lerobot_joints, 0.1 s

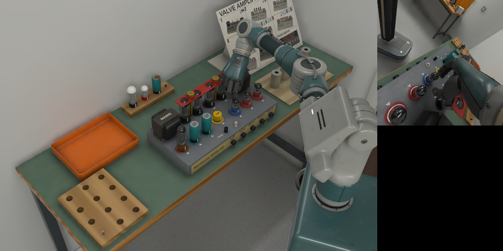R joints 70 78 -71 37 122 -106 -118, 380 -608 137, 2 3 -100, 17 99 4, 33, tips 15 22 124, 23 68 124, 7 72 126, -10 40 66, -21 39 60. Torso joints 674. Base. Camera 151 604 1175, 23 -67 -70, -95 -32 0
{"j1.pos": 69.9, "j2.pos": 77.5, "j3.pos": -70.9, "j4.pos": 36.7, "j5.pos": 122.0, "j6.pos": -105.9, "j7.pos": -118.4, "grip.pos": 35, "thumb_x.pos": 15.3, "thumb_y.pos": 21.7, "thumb_z.pos": 124.2, "index_x.pos": 22.6, "index_y.pos": 68.3, "index_z.pos": 123.5, "middle_x.pos": 6.5, "middle_y.pos": 71.7, "middle_z.pos": 125.6, "ring_x.pos": -9.8, "ring_y.pos": 40.1, "ring_z.pos": 66.0, "little_x.pos": -21.2, "little_y.pos": 38.7, "little_z.pos": 59.9, "t1.pos": 674.2, "forward.pos": 0.0, "left.pos": 0.0, "turn_left.pos": 0.0}

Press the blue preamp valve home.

{"j1.pos": 68.9, "j2.pos": 78.1, "j3.pos": -71.3, "j4.pos": 38.1, "j5.pos": 121.3, "j6.pos": -103.9, "j7.pos": -118.6, "grip.pos": 39, "thumb_x.pos": 15.4, "thumb_y.pos": 21.6, "thumb_z.pos": 125.0, "index_x.pos": 24.6, "index_y.pos": 78.3, "index_z.pos": 127.5, "middle_x.pos": 6.5, "middle_y.pos": 71.6, "middle_z.pos": 125.6, "ring_x.pos": -9.9, "ring_y.pos": 40.3, "ring_z.pos": 65.6, "little_x.pos": -20.9, "little_y.pos": 38.6, "little_z.pos": 59.9, "t1.pos": 672.8, "forward.pos": 0.0, "left.pos": 0.0, "turn_left.pos": 0.0}
